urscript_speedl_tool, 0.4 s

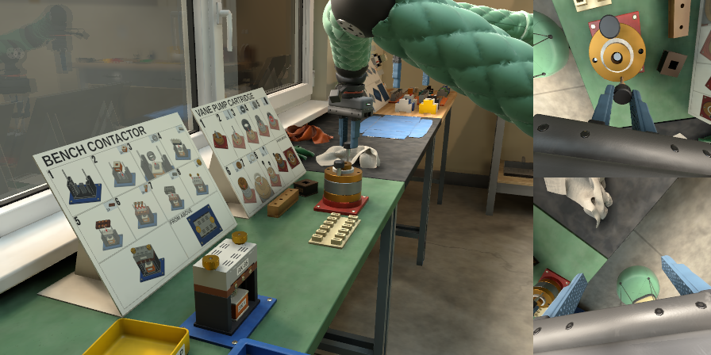R 439 194 1559, 0 100 -1, 87 1 49, 110. L 211 314 1292, 0 100 0, -67 0 74, 24. Camera 474, 0 30 95, 100 1 0

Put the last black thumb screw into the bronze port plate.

speedl(in_tool([0.000, 0.000, 0.000, 0.00, 0.00, 0.00]), a=5) # right
rq_move(0) # right
speedl(in_tool([0.003, -0.001, 0.024, 0.00, 0.00, 0.00]), a=5) # left
rq_move(255) # left
